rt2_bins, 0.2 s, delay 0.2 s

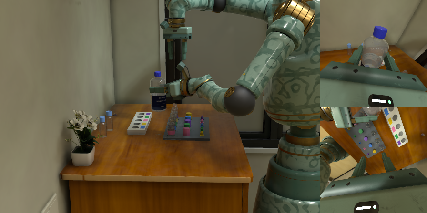R 503 -43 301, 0 0 -100, 98 -19 0, 46. L 556 81 193, 93 -34 -13, -34 -94 0, 59. Base. Camera 143 1578 520, 25 -93 -25, -97 -26 -2

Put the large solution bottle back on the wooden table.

0 128 128 128 128 128 128 148 140 159 128 128 128 155 131 128 128 128
